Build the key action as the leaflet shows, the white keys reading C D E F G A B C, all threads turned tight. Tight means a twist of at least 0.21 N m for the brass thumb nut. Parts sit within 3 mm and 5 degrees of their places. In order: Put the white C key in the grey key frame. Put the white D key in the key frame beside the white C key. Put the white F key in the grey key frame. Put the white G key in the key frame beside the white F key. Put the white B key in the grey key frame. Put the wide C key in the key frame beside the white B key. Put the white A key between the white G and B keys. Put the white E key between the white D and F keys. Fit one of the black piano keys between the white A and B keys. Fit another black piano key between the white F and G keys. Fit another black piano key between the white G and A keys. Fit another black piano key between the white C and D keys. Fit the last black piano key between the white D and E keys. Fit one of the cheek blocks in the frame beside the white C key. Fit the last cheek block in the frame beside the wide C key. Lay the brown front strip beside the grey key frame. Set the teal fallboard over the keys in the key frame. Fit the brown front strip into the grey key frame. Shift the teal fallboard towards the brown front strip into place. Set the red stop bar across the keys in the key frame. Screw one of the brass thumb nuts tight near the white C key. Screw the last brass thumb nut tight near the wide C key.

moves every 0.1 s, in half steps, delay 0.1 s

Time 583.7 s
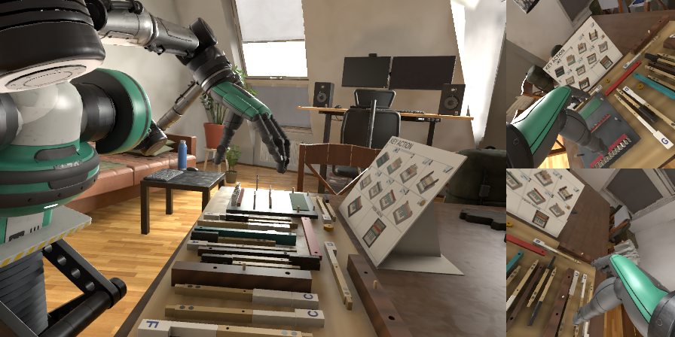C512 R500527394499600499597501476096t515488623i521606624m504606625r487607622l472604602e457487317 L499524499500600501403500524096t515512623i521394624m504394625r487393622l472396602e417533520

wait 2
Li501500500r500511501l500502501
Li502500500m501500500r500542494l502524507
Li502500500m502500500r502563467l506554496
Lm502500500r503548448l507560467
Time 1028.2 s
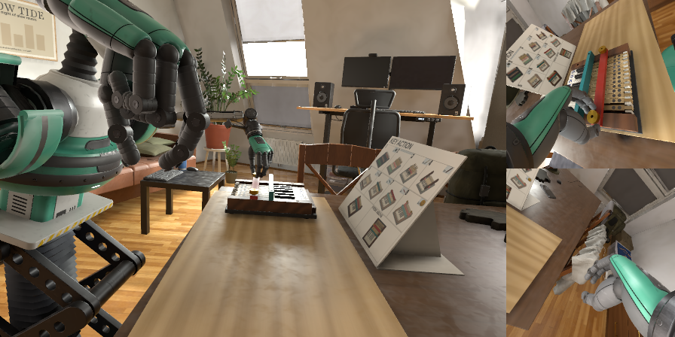C512 R479513323500600500599500487022t515528624i524565625m506565625r490540566l478539559e389512302 L506565552499600500442499582029t515475624i524431625m506431625r490458562l479462556e418518557

L500498497500388497500r500501503l500500502e417520490
L500498497500390497500r500500502
L500498497502392499500r500500502l500500501e455502491
L500498497502394499500l500499501
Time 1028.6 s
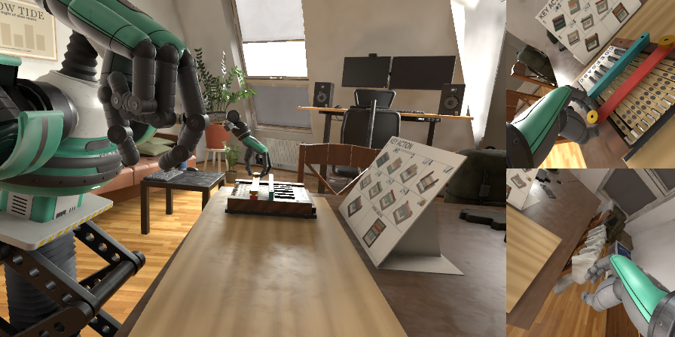C512 R479513323500600500599500487022t515528624i524565625m506565625r490540566l478539559e389512302 L506565552499600500402499518030t515475624i524431625m506431625r490460565l479462558e402522555

Re503502500 L502500499502392499500e501494502
L502496499502392499500
L502498499503404500500
L500498500503424500500
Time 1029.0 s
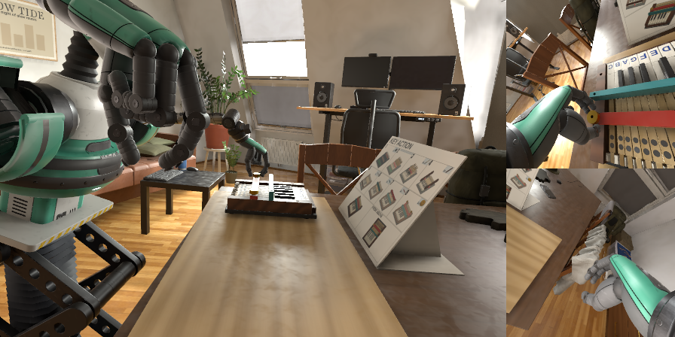C512 R479513323500600500599500487022t515528624i524565625m506565625r490540566l478539559e390513302 L506565552500600499415499447030t515475624i524431625m506431625r490460566l478461559e401520555

L501500502503454500500
hold
L500500500501496502500
hold
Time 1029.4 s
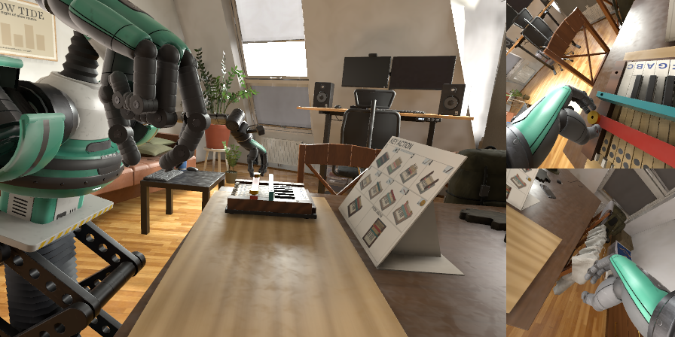C512 R479513323500600500599500487022t515528624i524565625m506565625r490540566l478539559e390513302 L506565552500600500433500426030t515475624i524431625m506431625r490460566l478461559e407518557

hold
L500498500500504500500t500497500i500505500m500504500
L500498500500512500500
Re500498500 L500498500500526500500i500505500m500504500e480512496
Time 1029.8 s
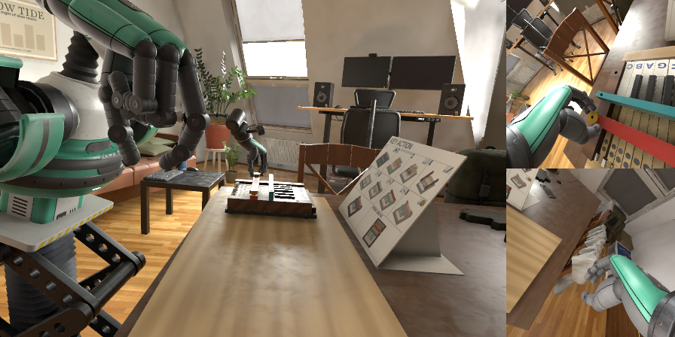C512 R479513323500600500599500487022t515528624i524565625m506565625r490540566l478539559e390513302 L507565552500600500431500427026t515474624i524434625m506433625r490460566l478461559e407518557

L499500498500542500500t500500501i500505500m500504500
L499500498499566498500t500502501i499500500m501504501
L499500498500588500500t500499500i499502499m501500500e459508493
L497500500499598498500t501494499i499504499m500501499r500500499
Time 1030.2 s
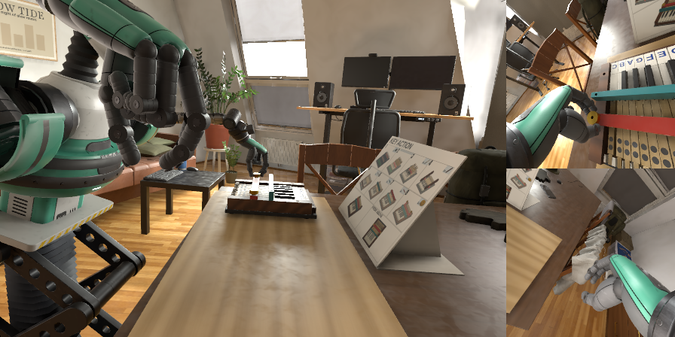C512 R479513323500600500599500487022t515528624i524565625m506565625r490540566l478539559e390513302 L507565552500600500411500455024t515474625i524435626m506436626r490460566l478461559e402519556

L499498498497602500500t501490497i499507498m500504497r500500497l501500497
L498500501497602500500t501490497
L498498501499604498500t500492498i499508498m500505498r500500497
L498498501499606498500r500500497l501499498
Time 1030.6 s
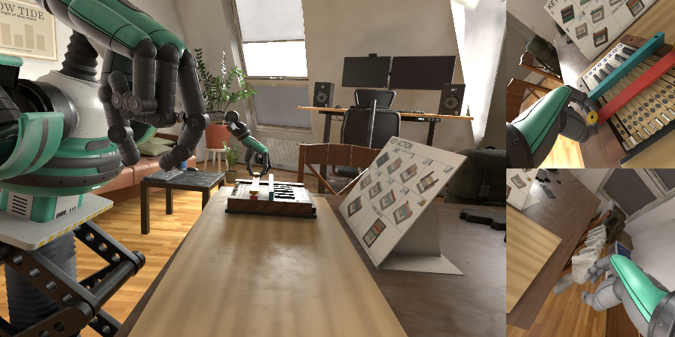C512 R479513323500600500599500487022t515528624i524565625m506565625r490540566l478539559e389512302 L506565552499600500403499523021t515471624i523436625m506436625r490460563l479461556e400520555

L498498501500610500500i499507498l501499498
L498498501500612500500r500500497l500500498
L498498501500612500500l500500498
L500498503500612500500r500499497l500500498
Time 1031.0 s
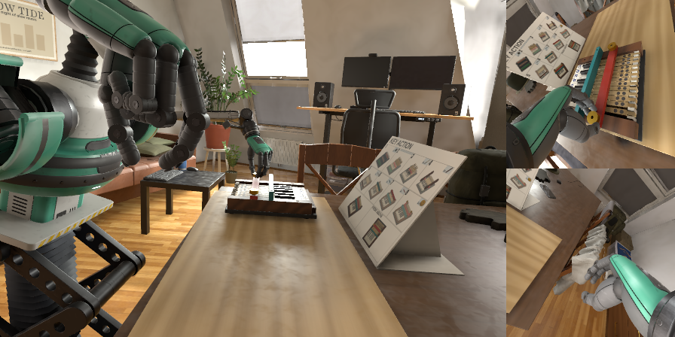C512 R479513323500600500599500487022t515528624i524565625m506565625r490540566l478539559e389512302 L506565552500600500445500584021t515471624i524436625m506436625r490460560l479460554e413517557

L498498501500612500500
L500500500500612500500r500499498l500499498
L500500500501610502500e603468471
L500500500501610502500
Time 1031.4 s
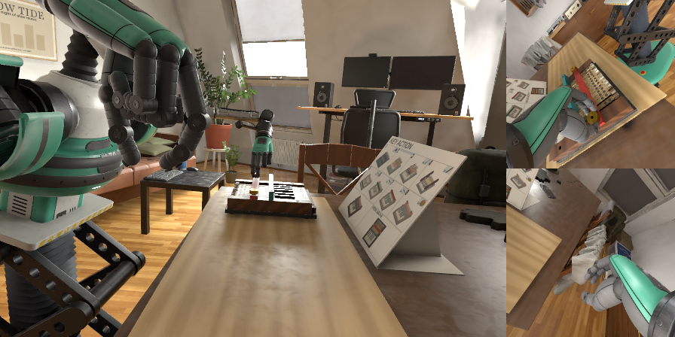C512 R479513323500600500599500487022t515528624i524565625m506565625r490540566l478539559e389512302 L507565552500600500519500598020t515471624i524436625m506436625r490459557l478459551e434511555

L501498502501610502500r500499499l500499500
L500500500501600502500
L502500499501582502500e535484480
L500500500500552500500m500504499r499499499
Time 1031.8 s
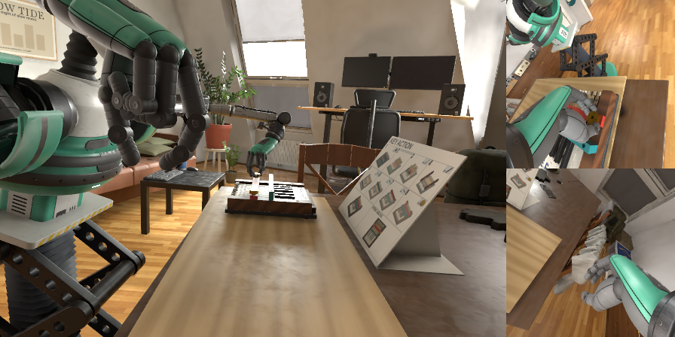C512 R479513323500600500599500487022t515528624i524565625m506565625r490540566l478539559e389512302 L507565552500600500579500561021t515471624i524436625m506436625r490458556l478458551e449507548

L500498500500524500500
hold
L500500500
hold
Lm500503499
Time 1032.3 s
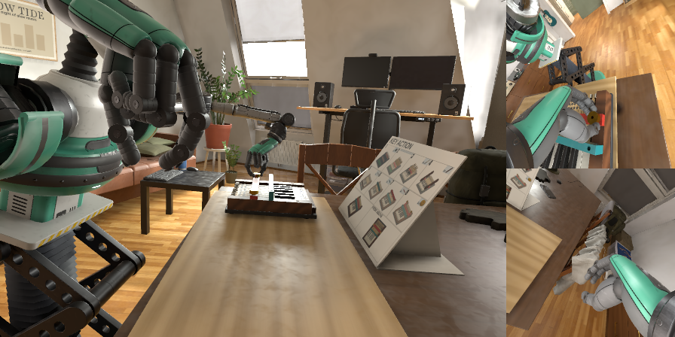C512 R479513323500600500599500487022t515528624i524565625m506565625r490540566l478539559e389512302 L507565551500600500588500547020t515472624i524436625m506436625r490457556l478458551e451506547

L501500502500496500500t500496499i500503499m500501499
L501500502500492500500t500501500i500499500m500499500
L501500502500480500500
L500500500502466499500t500502500i500499500m500499500
L498500501502444499500t500502500i500498500m500498500
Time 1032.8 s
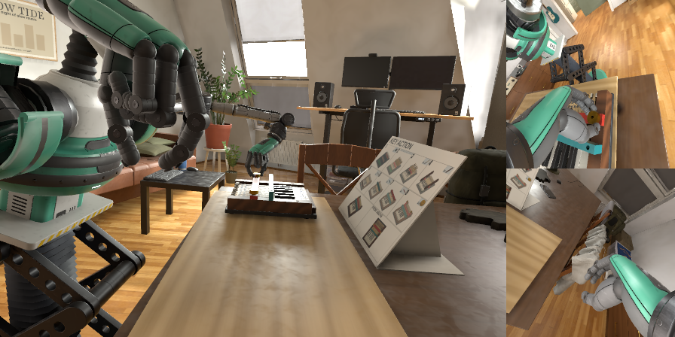C512 R479513323500600500599500487022t515528624i524565625m506565625r490540566l478539559e389512302 L507565552500600500585500553023t515473624i524434626m506435625r489457556l478458551e451506547

L498500501500420500500t500503500i500498500m500498500
L498498504500402500500i500497500m500497500r500501501l500501501
L497498503500394500500r501503503l500500503
L497498503500390497500r500502506l501502505
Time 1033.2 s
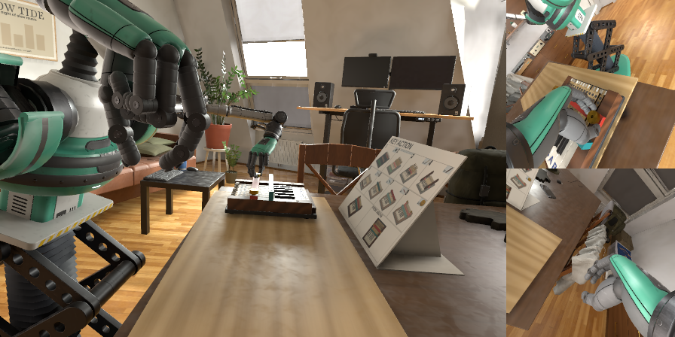C512 R479513323500600500599500487022t515528624i524565625m506565625r490540566l478539559e389512302 L507565552499600501549500587028t515475624i524432626m506432625r490458556l478458551e445508551

L497498500500390497500
L497496500499388498500l500500502e390540520
L499496498499388498500r500499503l500500502
L499500498499388496500r500500502e394548503
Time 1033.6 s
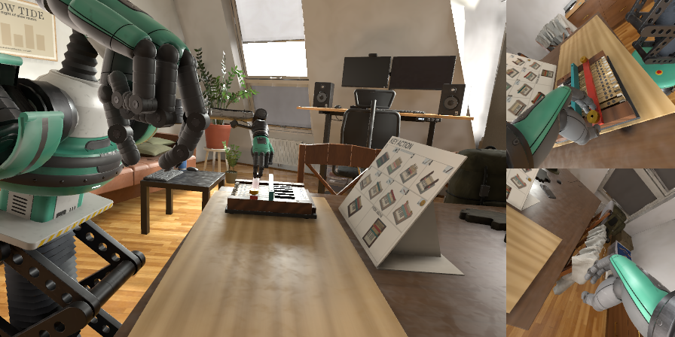C512 R479513323500600500599500487022t515528624i524565625m506565625r490540566l478539559e389512302 L507565552499600501475498597030t515476624i524430626m506431625r490460562l478460556e425514556

L500498497500390497500r500500502
L500498497500390497500r500500502l500500501
L499500498500390497500e427510489
L500500497500390497500
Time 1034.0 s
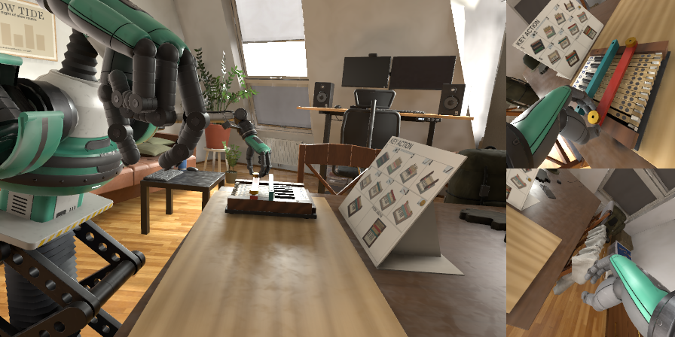C512 R479513323500600500599500487022t515528624i524565625m506565625r490540566l478539559e389512302 L506565552498600500415498552030t515476624i524430626m506431625r490460565l478460558e406520556

L502500496500392497500l501501501e465496496
L502500496502394499500
L500500497503392500500e518496505
L502498499503400500500
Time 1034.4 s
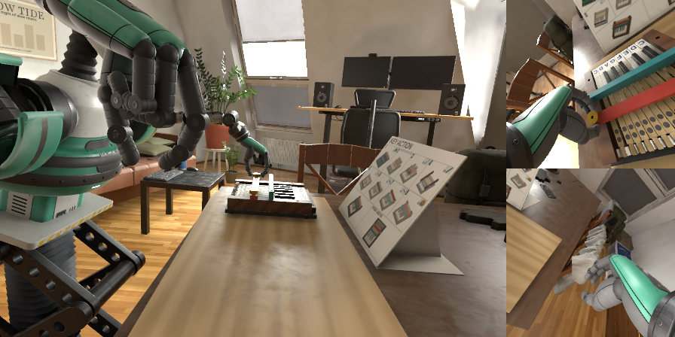C512 R479513323500600500599500487022t515528624i524565625m506565625r490540566l478539559e389512302 L506565552499600499402499480030t515476624i524430626m506431625r490460566l479461559e399520555

L500498500502414499500
L501498502503440500500
L500500500503470500500
L500500500
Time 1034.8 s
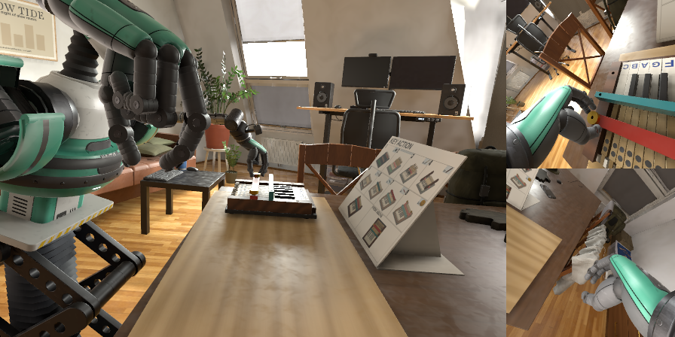C512 R479513323500600500599500487022t515528624i524565625m506565625r490540566l478539559e390512302 L507565552500600500430500429030t515476624i524430626m506431625r490460566l479461559e406518556

hold
hold
L500498500501504502500t500496500i500506500m500505500
L500498500498512501500
L499500498498526501500i500506500m500505500
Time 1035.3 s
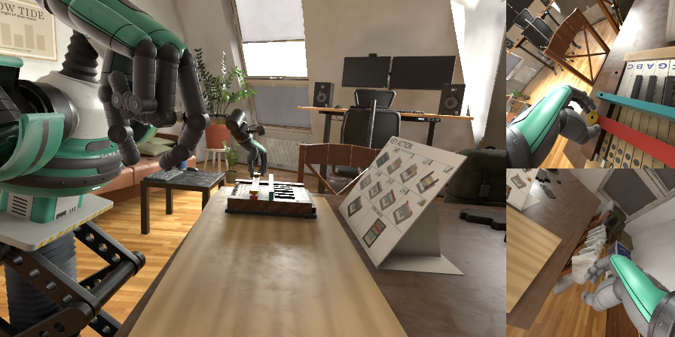C512 R479513323500600500599500487022t515528624i524565625m506565625r490540566l478539559e389512302 L507565552500600501432501427028t515475624i524432626m506432625r490460566l479461559e407517557

L497500500500542500500t500502500i500506500m500505500e470510497
L497500500500568500500t500499500i500502500m500501500
L499500498498588501500t500495499i499504498m500502498r500500499l500500499e461514492
L497500500498598501500t501490498i499505498m500504498r500500497l500500497
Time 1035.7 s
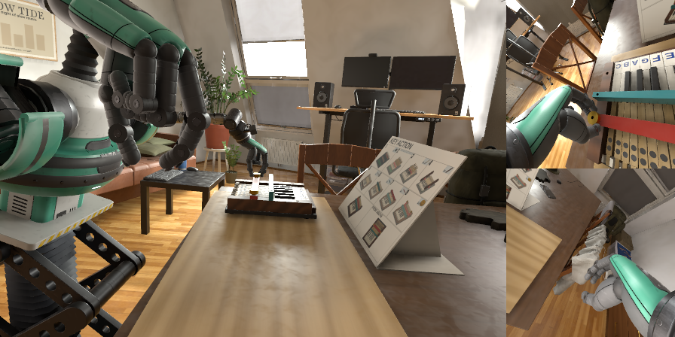C512 R479513323500600500599500487022t515528624i524565625m506565625r490540566l478539559e389512302 L507565552499600500414500449023t515474624i524436626m506436626r490460566l479461559e402519556

Re501500502 L497500500499600498500t501490498i499507498m500505498l501500497e492494499
L498500501499602498500r500500497
L498498501499606498500r500500497l501499498
L498498501497608500500l501499498
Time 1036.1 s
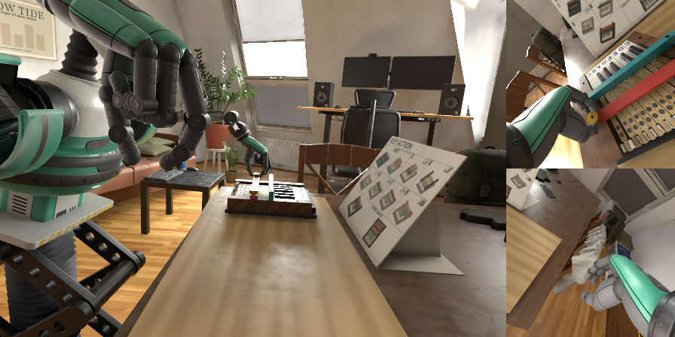C512 R479513323500600500599500487022t515528624i524565625m506565625r490540566l478539559e389512302 L506565552499600501401498514020t515471624i524436626m506436625r490460563l479461556e400518555

L498498501497610500500r500500497l500500498e575496506
L498498501498612501500t500492498l500500498
L498498501500612500500r500499497l500500498
L498500501500612500500
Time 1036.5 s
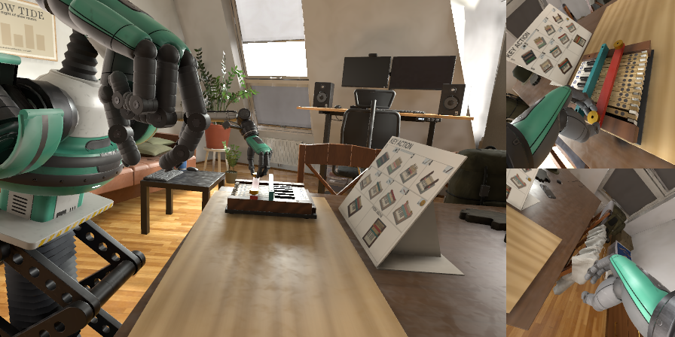C512 R479513323500600500599500487022t515528624i524565625m506565625r490540566l478539559e389512302 L507565552499600500438499578020t515471624i524436626m506436625r490460559l479460554e414517557

L498500501498610501500r500499498l500499498
L500500500498610501500t501494498r500499498
L500500500500612500500t501496499i499506498m500504499l500499499
L500500500500612500500r499498499l500499500e587478466
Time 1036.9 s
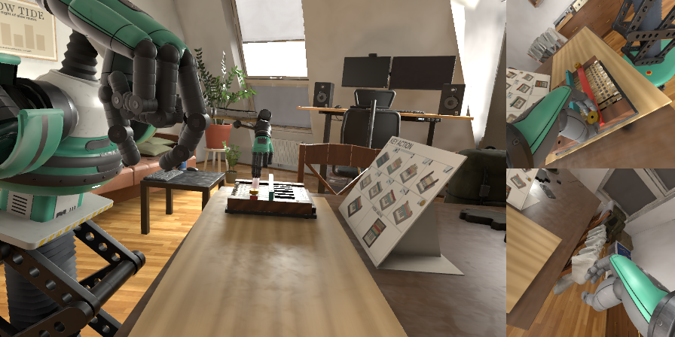C512 R479513323500600500599500487022t515528624i524565625m506565625r490540566l478539559e389512302 L507565552500600500510500600020t515471624i524436626m506436625r490459557l478459551e435511554

L500500500501610502500t501494499
L501500502501598502500i499505499m500503499
L500502500501582502500e538482480
L498500501501552502500
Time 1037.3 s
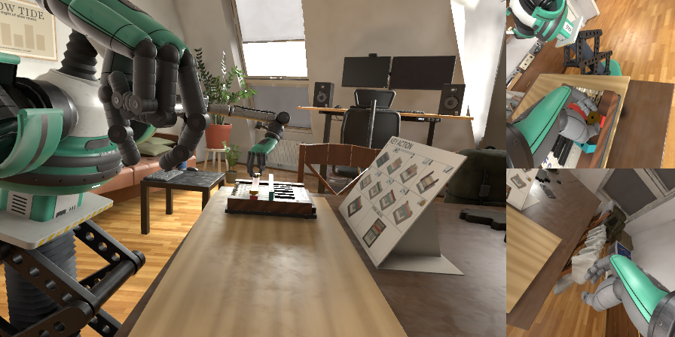C512 R479513323500600500599500487022t515528624i524565625m506565625r490540566l478539559e389512302 L507565552500600500575500567021t515472624i524436626m506436625r489457556l478458551e449507548

L500500503501524502500t500493498i499506498
Lt500494499i499505499
Lt500492498i499505498
Li499506498m500504498
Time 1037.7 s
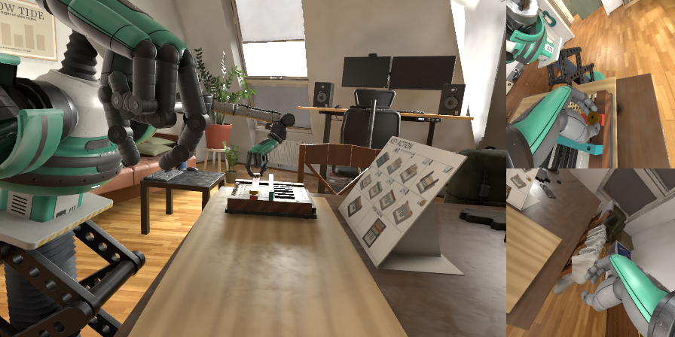C512 R479513323500600500599500487022t515528624i524565625m506565625r490540566l478539559e389512302 L507565552499600500588501547021t515472624i524436626m506436625r489457556l478458551e452505547

L498500501500498500500t501494499i499504499m500503499
L500500503499494498500t500499500i500501500m500501500
L500500503499486498500t500501500i500499500m500499500
L500500503499470498500t500502500i500498500m500498500
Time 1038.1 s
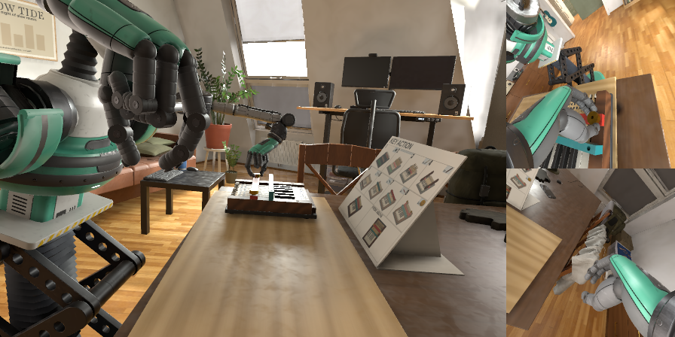C512 R479513323500600500599500487022t515528624i524565625m506565625r490540566l478539559e389512302 L507565552499600500588501548021t515472624i524436626m506436625r489457556l478458551e452505547

L498500501499450498500t501502500i500498500m500498500
L498500501499428498500t501503500i500497500m500498500
L498500501502408499500t500502500i500497500m500498500
L498498501500396500500t500501500
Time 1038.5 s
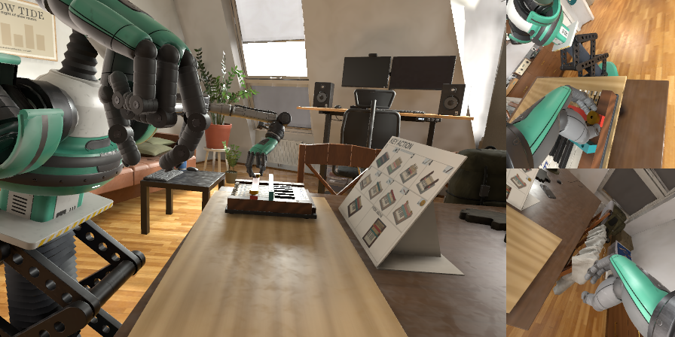C512 R479513323500600500599500487022t515528624i524565625m506565625r490540566l478539559e389512302 L507565552500600500568500573027t515475624i524433626m506433625r489457556l478458551e448507549

L498496501499390498500
L498496501499390498500
L499498498499388498500e394538524
L499498498499388498500
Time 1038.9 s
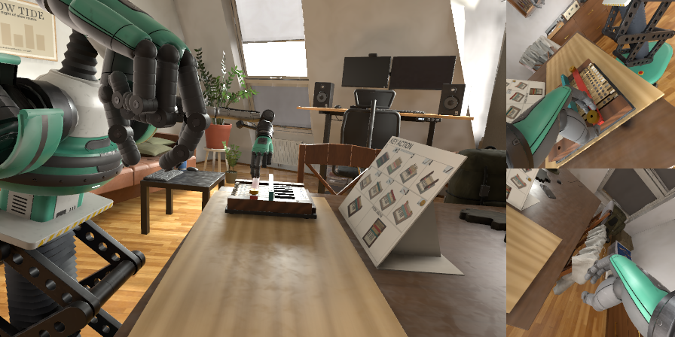C512 R479513323500600500599500487022t515528624i524565625m506565625r490540566l478539559e389512302 L506565553499600500502500600030t515476624i524431626m506431626r489457556l478458551e433511555

L499498498499388498500t500499500e391548505
L502496499500388497500
L502498496500388497500i500498500m500499500r500501502l500501502e408532492
L499500496500388497500t500501500i500499500r501503503l501502503
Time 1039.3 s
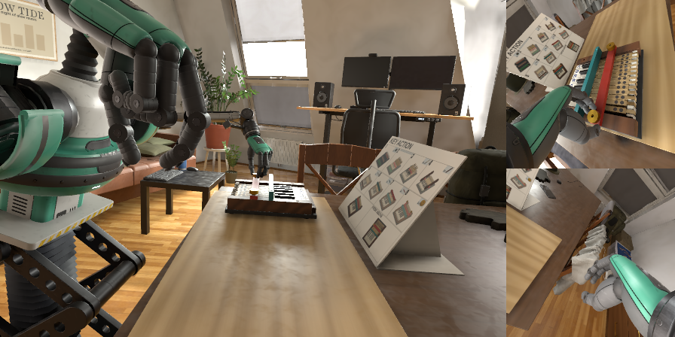C512 R479513323500600500599500487022t515528624i524565625m506565625r490540566l478539559e389512302 L506565553499600500432499573029t515475624i524431626m506431626r489457556l478458551e412519557

L500498497500390497500t500501500r500502506l501503504e437506489
L500498497500392497500r500500504l501502503
L500498497499394498500r500500503l500500505e483492499
L500500497500394500500r500500502l500499503
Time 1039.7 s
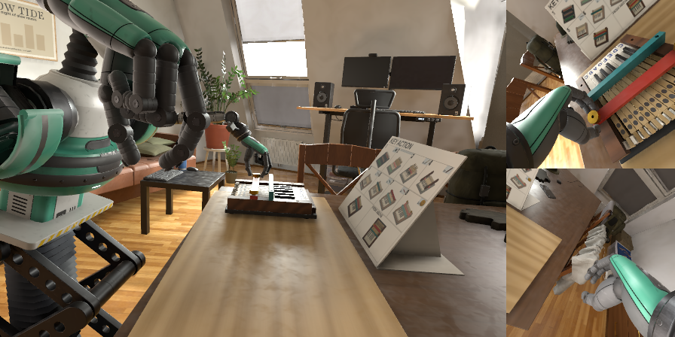C512 R479513323500600500599500487022t515528624i524565625m506565625r490540566l478539559e389512302 L506565552499600500400499505031t515476624i524430626m506430626r490459561l479461555e399521555

L503498497503396500500r500500502l500500503e531494508
Re500498500 L504498499503410500500r500500502
L503500500503428500500r500500502e548490509
L500496500503456500500
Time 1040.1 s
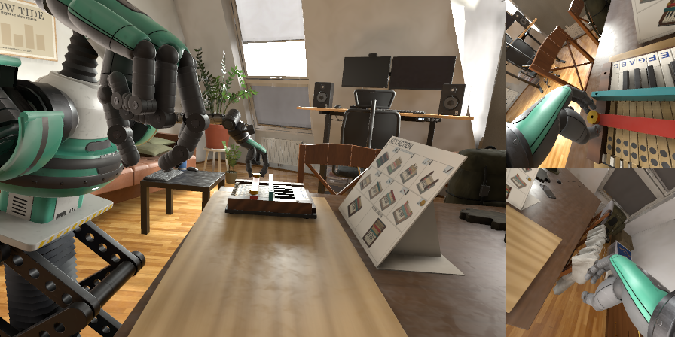C512 R479513323500600500599500487022t515528624i524565625m506565625r490540566l478539559e390513302 L506565552500600499420500440031t515476624i524430626m506430626r490459564l478461559e403519556

L497502500501482502500r500500501
hold
hold
hold
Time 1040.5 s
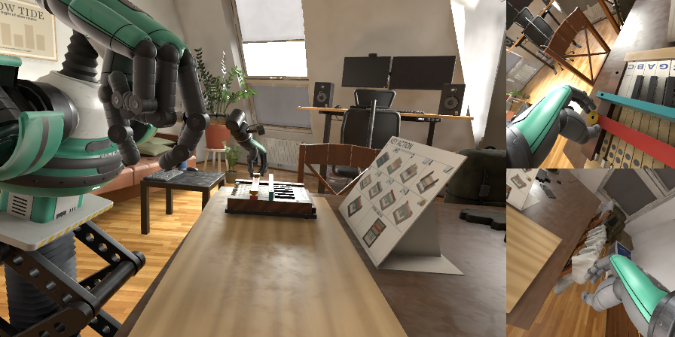C512 R479513323500600500599500487022t515528624i524565625m506565625r490540566l478539559e390512302 L507565552500600500433500426031t515476624i524430626m506430626r490460566l478461560e407518557

L499500498500504500500t500496501i500507500m500506500
L499500498500512500500
L499500498500526500500t500495500i500507500m500506500
L500500500500544500500t500494499i500507499m500501499
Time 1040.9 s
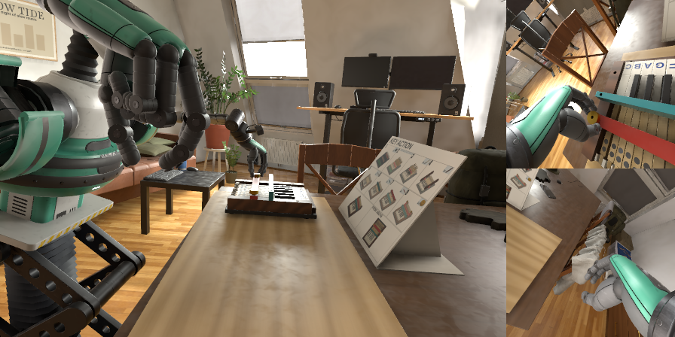C512 R479513323500600500599500487022t515528624i524565625m506565625r490540566l478539559e390512302 L507565552500600500429500429023t515473625i524436626m506435626r490460566l478461560e406518556

L499500498500568500500t500496499i499503499m500502499e463512495
L499498498500588500500t500493498i499504498m500504498r500500499l501499499
L497498500500598500500t501489497i498506498m500507498r500500497l501500497
L498498501499600498500t501488497i499508498l501500497
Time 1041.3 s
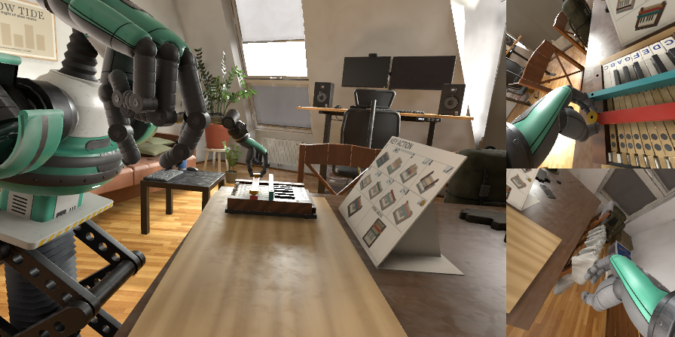C512 R479513323500600500599500487022t515528624i524565625m506565625r490540566l478539559e389512302 L506565552499600500404499472020t515471624i524436626m506435625r490459565l479461559e400519555

L498498501499602498500r500500497l501500497
L498498501499604498500t500489497r500500497l501499497
L500498503500608500500
L500498503500610500500r500500497l500500498
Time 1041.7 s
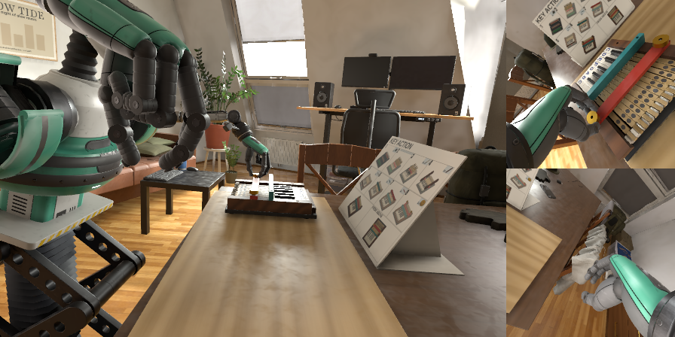C512 R479513323500600500599500487022t515528624i524565625m506565625r490540566l478539559e389512302 L506565552499600501409499541020t515471624i524437626m506435626r490460561l479460555e402518556

L500498503498612501500l500500498
L500498503498612501500r500499497l500500498
L501498502498612501500
L500498500498612501500
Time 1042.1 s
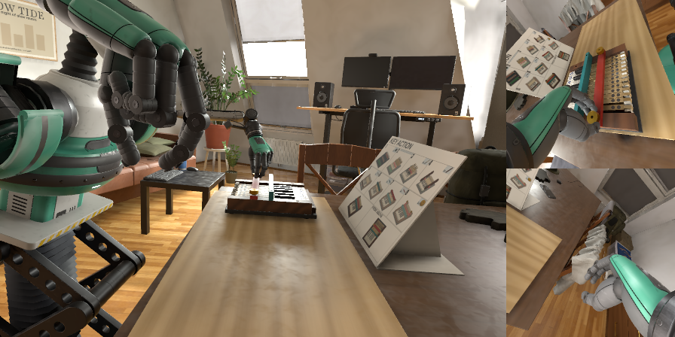C512 R479513323500600500599500487022t515528624i524565625m506565625r490540566l478539559e389512302 L506565552500600500463500593020t516471624i525437626m506435626r490459558l479460552e418515557

L500500500498612501500r499499499l500499499
L500500500501612502500e603474471
L500500500501612502500
L500498500501612502500i498506498r500499499l500499499
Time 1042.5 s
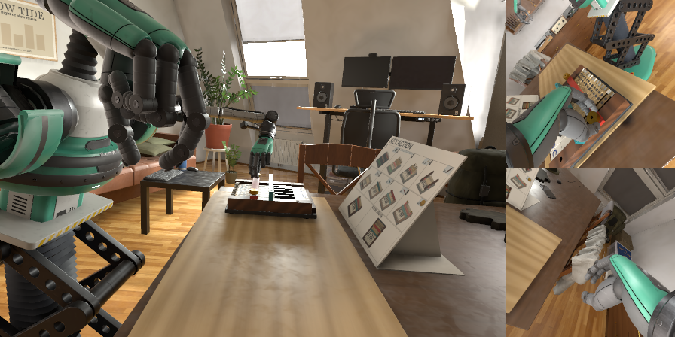C512 R479513323500600500599500487022t515528624i524565625m506565625r490540566l478539559e389512302 L507565552501600500537500593019t516471624i524437626m506436626r490458557l478459551e439510553

L502500499503600503500
L502500499503582503500e540484479
L500498500501552502500
L500498500501524502500
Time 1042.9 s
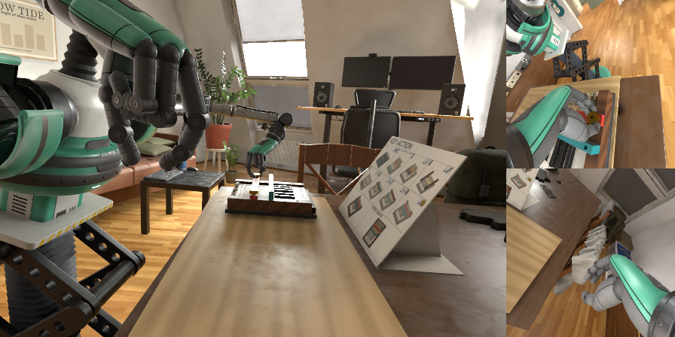C512 R479513323500600500599500487022t515528624i524565625m506565625r490540566l478539559e389512302 L507565552500600500585500552020t516471624i524437626m506436625r490457556l478458551e450507548

hold
Lt498491497i499505498m500505498r500499500
Lt498492498m500504498
Lt499495499i500503499m500503499
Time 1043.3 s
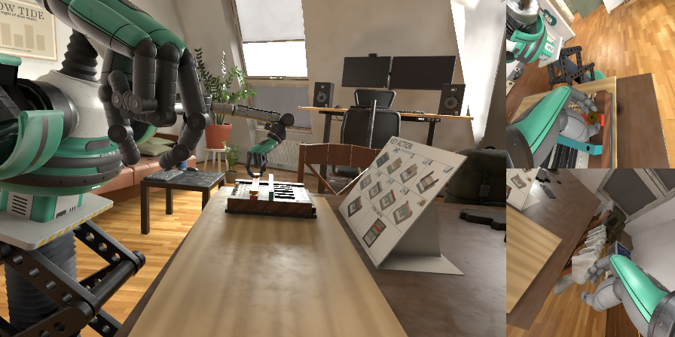C512 R479513323500600500599500487022t515528624i524565625m506565625r490540566l478539559e389512302 L507565552500600500588500548020t516472624i524437625m506436625r490457556l478458551e451506547

L500498500500496500500t500498500i500501500m500501500r500501500
L500498500500488500500t501500500i500499500m500499500
L500500500500472500500t500501500i500499500m500499500
L500500500500452500500t500502500i500498500m500498500e485498508
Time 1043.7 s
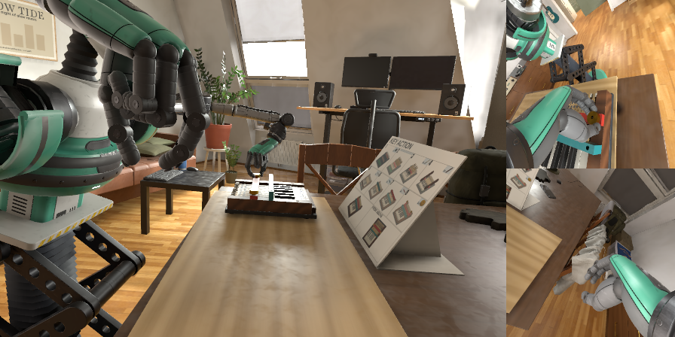C512 R479513323500600500599500487022t515528624i524565625m506565625r490540566l478539559e389512302 L507565552500600500585500552023t516473625i524436626m507435626r490458556l478458551e451506547

L498498501502428499500t500502500i500497500m500498500
L500496503502408499500t500503500i499495500m500496500r500501502l500501501
L498498501500396500500i499495500r500503503l500501503
L498498501499392498500i500498500r500501506l501503504
